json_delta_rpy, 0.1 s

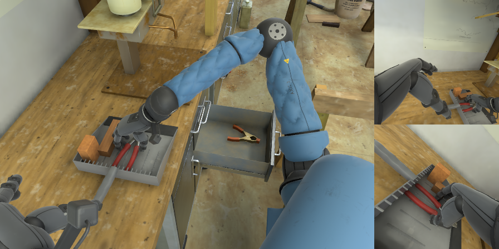R 566 -290 960, 2 0 -100, 100 3 2, 44, tips 17 27 123, 28 91 126, 6 84 125, -16 82 122. L 519 13 1260, 14 -72 -68, -99 -6 -15, 96, tips 17 13 122, 29 -106 124, 6 -107 125, -18 -107 121. Camera 280 135 1616, 18 -63 -76, -97 -23 -4

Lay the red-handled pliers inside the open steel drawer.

{"right": {"grip": 0.28, "middle": {"middle_x": 0.0, "middle_y": -0.9, "middle_z": 0.0}}}
